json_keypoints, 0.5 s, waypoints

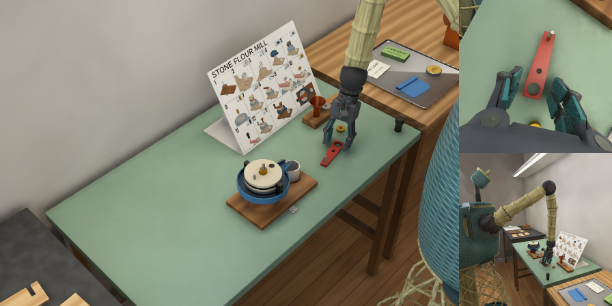R 526 -345 29, 1 29 -96, 100 -4 0, 58. Base. Camera 116 1023 1299, 38 -62 -69, -87 -49 -3
{"arm": {"points": [525.0, -379.9, 144.3, 487.3, -343.4, 29.6, 564.9, -346.7, 29.3]}, "base": [0.0, 0.0, 0.000]}

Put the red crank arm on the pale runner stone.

{"arm": {"points": [524.5, -380.0, 143.7, 503.5, -344.2, 28.9, 548.1, -346.1, 28.8]}}
